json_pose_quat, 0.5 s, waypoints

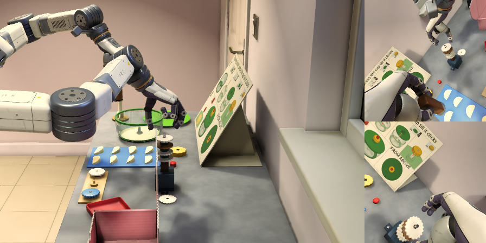R 598 100 200, 0 0 -100, 97 26 0, 58, tips 15 10 124, 24 83 126, 6 83 125, -10 40 66, -21 39 60. L 449 324 266, 0 0 -100, -91 42 0, 18, tips 15 -30 123, 24 -63 125, 6 -63 125, -10 -42 56, -22 -42 51. Base. Camera 622 -1368 736, 2 94 -34, 100 -2 0
{"right": {"position": [0.598, 0.100, 0.200], "rotation": [0.001, -0.608, -0.794, -0.001], "gripper": 0.058, "thumb": [0.015, 0.010, 0.124], "index": [0.024, 0.083, 0.126], "middle": [0.006, 0.083, 0.125], "ring": [-0.010, 0.040, 0.066], "little": [-0.021, 0.039, 0.060]}, "left": {"position": [0.449, 0.324, 0.266], "rotation": [0.002, -0.538, 0.843, -0.001], "gripper": 0.018, "thumb": [0.015, -0.030, 0.123], "index": [0.024, -0.063, 0.125], "middle": [0.006, -0.063, 0.125], "ring": [-0.010, -0.042, 0.056], "little": [-0.022, -0.042, 0.051]}, "base": [0.000, 0.000, 0.000]}

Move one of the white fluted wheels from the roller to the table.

{"right": {"position": [0.598, 0.099, 0.178], "rotation": [0.002, -0.608, -0.794, -0.002], "gripper": 0.056, "thumb": [0.015, 0.015, 0.124], "middle": [0.006, 0.082, 0.125], "ring": [-0.010, 0.041, 0.066]}, "left": {"gripper": 0.003, "thumb": [0.018, -0.048, 0.118], "index": [0.022, -0.052, 0.122], "middle": [0.005, -0.055, 0.122], "ring": [-0.010, -0.043, 0.056]}}
